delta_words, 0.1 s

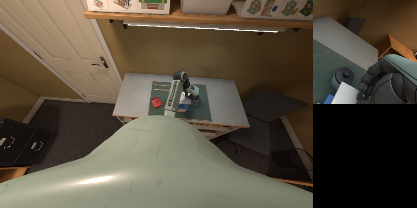R 279 740 469, 1 100 0, 97 -1 -23, 19, tips 18 37 148, 31 74 150, 8 75 149, -13 52 67. Camera 915, 0 88 47, 100 0 0

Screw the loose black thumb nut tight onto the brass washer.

R near 2 tipnear 1 ccw 16 tipleft 1 open 1t501500500i500501500m500500500r500500500
